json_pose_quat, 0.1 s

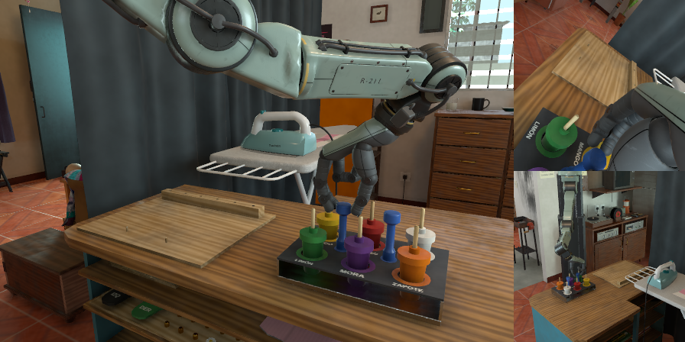R 665 4 136, 1 2 -100, -44 90 2, 29, tips 20 32 149, 31 79 150, 9 80 150, -14 49 79. Base. Camera 251 -484 349, 42 87 -23, 90 -44 -1
{"arm": {"position": [0.665, 0.004, 0.136], "rotation": [0.007, -0.226, 0.974, 0.009], "gripper": 0.029, "thumb": [0.020, 0.032, 0.149], "index": [0.031, 0.079, 0.150], "middle": [0.009, 0.080, 0.150], "ring": [-0.014, 0.049, 0.079]}, "base": [0.000, 0.000, 0.000]}

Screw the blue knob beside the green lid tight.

{"arm": {"position": [0.664, 0.004, 0.135], "rotation": [0.006, -0.223, 0.975, 0.009], "gripper": 0.028, "index": [0.031, 0.078, 0.150]}}
